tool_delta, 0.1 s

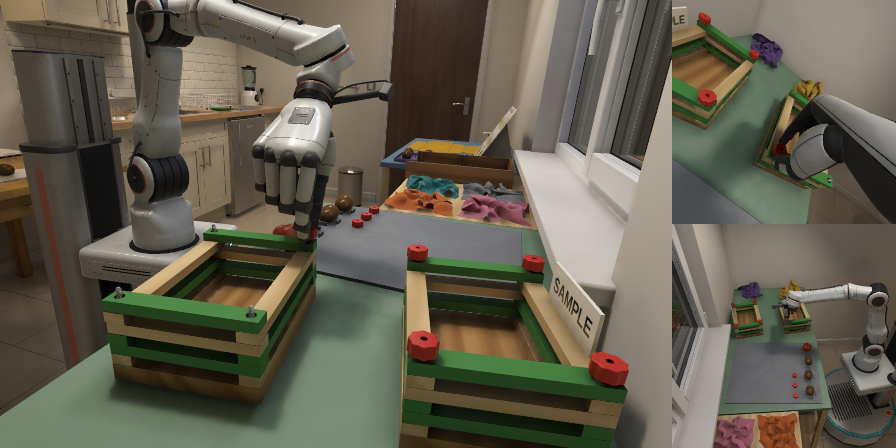R -36 214 618, 0 100 0, -26 0 -97, 9, tips 20 46 177, 22 90 179, 9 63 98, -14 59 88, -31 58 80. Base. Camera 347, 1 32 95, 100 -4 0

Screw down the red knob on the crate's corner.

R500499500500500500505t500496499i500504499m500500499r500500500l501500500 B500500500
